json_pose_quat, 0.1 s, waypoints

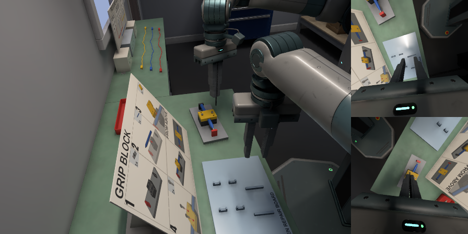R 550 112 146, -1 9 -100, 75 66 6, 3. L 428 359 143, 1 -2 -100, -99 -15 -1, 30. Base. Camera 498 778 597, 22 -74 -64, -97 -21 -9
{"right": {"position": [0.550, 0.112, 0.146], "rotation": [0.023, -0.408, -0.912, -0.041], "gripper": 0.003}, "left": {"position": [0.428, 0.359, 0.143], "rotation": [0.005, 0.757, -0.653, 0.011], "gripper": 0.030}, "base": [0.000, 0.000, 0.000]}

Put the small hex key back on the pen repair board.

{"right": {"position": [0.513, 0.149, 0.157], "rotation": [0.067, -0.210, -0.959, -0.177], "gripper": 0.000}, "left": {"position": [0.432, 0.329, 0.154], "rotation": [0.093, 0.750, -0.646, 0.107]}}
